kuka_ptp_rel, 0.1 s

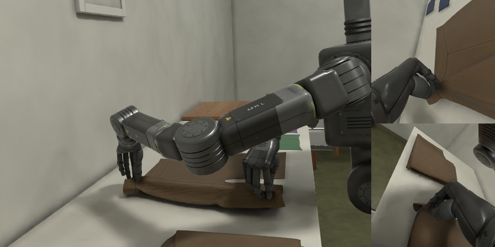R joints 69 -10 -88 109 48 -72 32, 201 237 850, -1 0 -100, 9 100 0, 0, tips 12 37 124, 22 50 126, 3 52 126, -13 48 122, -27 49 110. L joints 70 40 -60 69 85 -62 -30, 618 227 839, 0 0 -100, -64 77 0, 0, tips 15 -36 124, 21 -50 125, 6 -50 125, -12 -47 122, -28 -49 109. Torso joints 244. Base. Camera -77 1072 1227, 50 -84 -21, -86 -50 -7

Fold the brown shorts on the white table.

R: PTP_REL {A1 0.71, A2 0.38, A3 1.00, A4 1.03, A5 0.92, A6 -0.88, A7 0.13}
R: GRIP(0.1)
L: PTP_REL {A1 0.37, A2 -0.14, A3 -0.04, A4 0.31, A5 -0.21, A6 -0.30, A7 0.63}
